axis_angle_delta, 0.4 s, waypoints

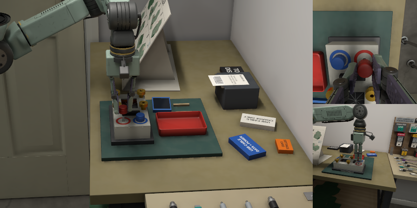R 463 -403 117, 0 0 -100, -92 40 0, 22. Camera -84 -1502 767, 45 76 -47, 87 -50 2

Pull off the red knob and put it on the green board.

position: -2.1 -2.4 -0.2; rotation: 0.59 0.79 0.13 0.1; gripper: 0.0
